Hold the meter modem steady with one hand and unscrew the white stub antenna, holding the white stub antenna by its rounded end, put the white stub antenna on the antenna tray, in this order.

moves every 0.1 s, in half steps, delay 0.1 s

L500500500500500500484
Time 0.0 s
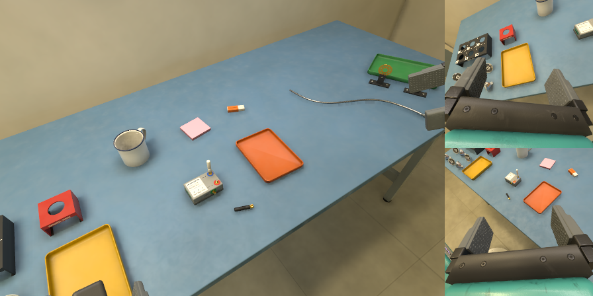C546 R580575345412544518519499598094 L453592274450539577583548529094

R493502500501496498500 L500504510496502499500
R484506501501490498496 L502508524490506497500
R470510503502484497500 L503516544482512494500
R458514504503478492497 L504522560477518491500
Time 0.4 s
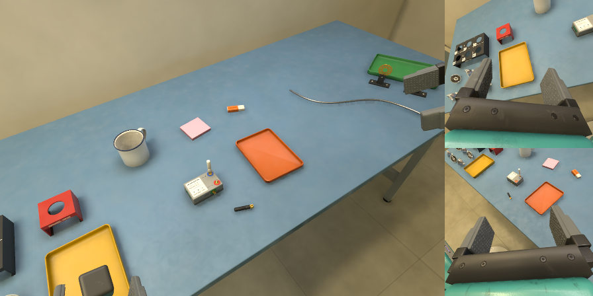C546 R577576346412545512512497599090 L453594279455546576585548521078

R452516505504476491500 L505524568475522490500
R452516505506474492496 L506526571474524488500
R452518505506474492500 L507526572476524485500
R451518506506474492496 L508528570479524485500
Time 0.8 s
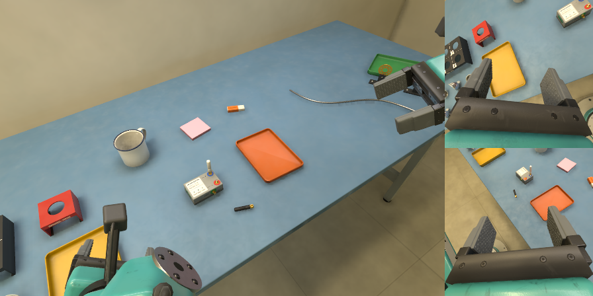C546 R566580346414551497492493599083 L454599295473564572591541497078

R452518505506476492500 L508528567482526484500
R449518505507476490497 L508526570483528483500
R449518505507476490500 L511524570488530482500
R448518507507474490496 L511528570491530481500
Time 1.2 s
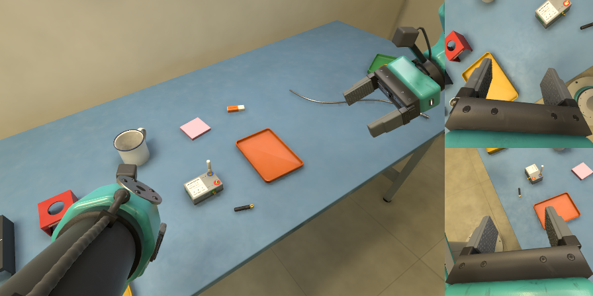C546 R555584348420557484473490596076 L456606310497574567592528473078

R451518506507476490500 L510528564494530481500
R451520506507478490496 L510528561497530480500
R448520507510478490500 L509528559500530480500
R448520507510476490497 L511530557501530478500
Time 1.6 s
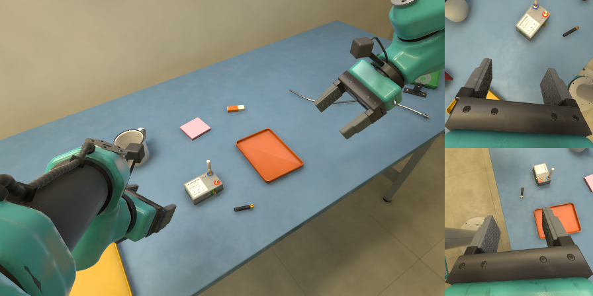C546 R544588349429565473455487588068 L459612324523575562587513452078

R448520507511476488500 L512530555504528478500
R447522509511478488496 L512532555508528479500
R450522508511480488500 L512532548510528480500
R449524510511478488496 L512536545510528480500
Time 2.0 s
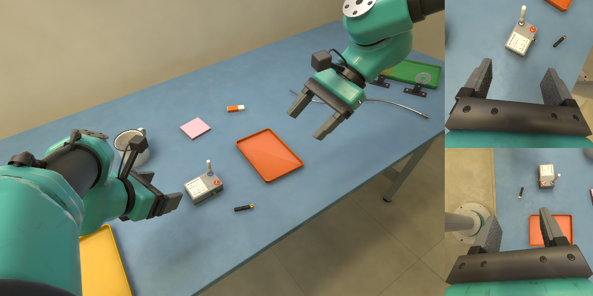C546 R532593351440573467439485578061 L461619336548567557575503434078

R447522509514478488500 L513538539512528479500
R446524510514480488497 L514540535514528481500
R453520508513484489500 L513536527513522482500
R461518506510488490496 L512532518512518484500
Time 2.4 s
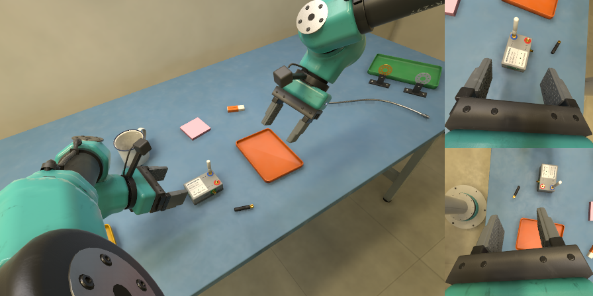C546 R521598352453581466426484565054 L464628344568553551560500420078

R469512505507490493500 L509524509509514487500
R478510506506492495500 L506518505506508492500
R489506502 L505510504504504495500
hold
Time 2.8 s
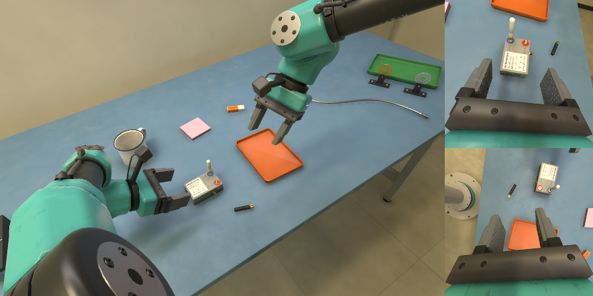C546 R516600353458585467421484560050 L466632345575546548554500416078

hold
R500500500
R499500502500500500484
R490504503502496497500 L506506505
R479512505506492495500 L513514512500502500500
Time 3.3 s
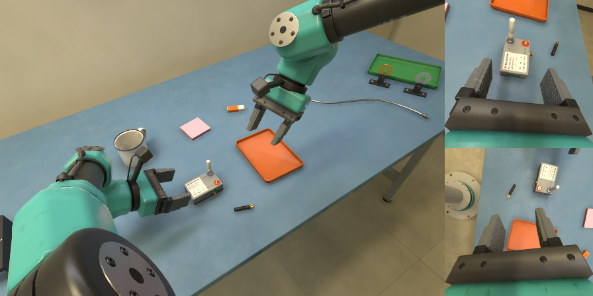C546 R515600353459585468421484560046 L466632345575545548554500416078

R464520509511488491500 L523526519
R451526514515484486500 L529534521
R441532514517484483500 L526536519
R438536517520484482500 L522530514
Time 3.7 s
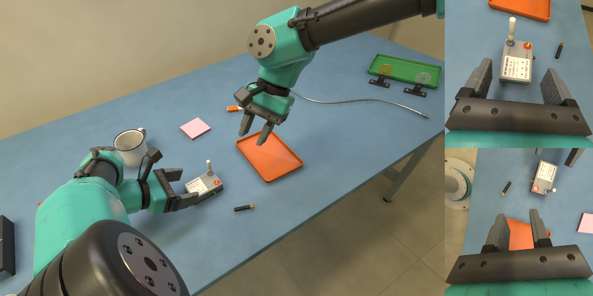C546 R506605356469591472414487550034 L471638350575545547553500415078

R441534517522484484500 L516522509
R441536517522484484500 L508514506500500500460
R441540517522486484500 L503506502500500500460
R444544516523488482500 L502502501500500500460
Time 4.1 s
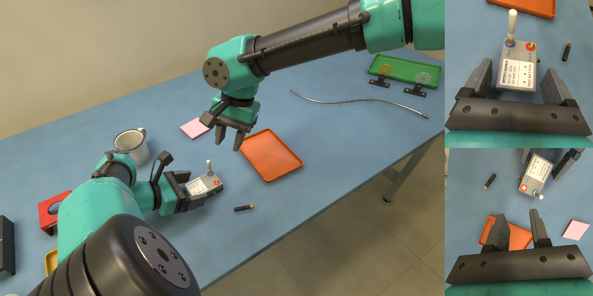C546 R493613359485598484407491537034 L474642351575545548553500415070

R453540513521488485500 L502500501500500500460
R463538510517492487500 L500500500500500500460
R477530508513494489500 L500500500500500500490
R488524503509496491500 L500500500500500500490
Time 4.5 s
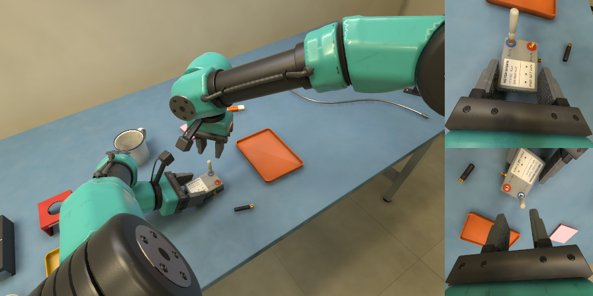C546 R484622362496600497404497529034 L474642352575545548553500415059

R496514502505498494500 L500500500500500500490
hold
R500500500
hold
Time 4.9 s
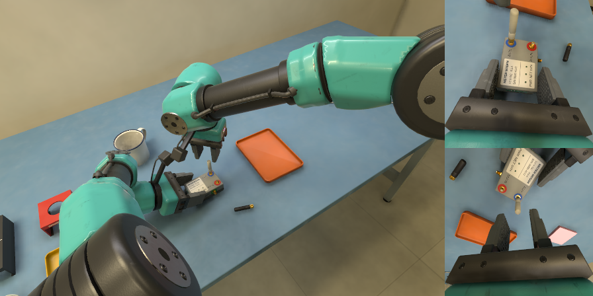C546 R483624362500600500404500527034 L474642352575545548553500415059

hold
hold
R500516500
R501530498
R501536496
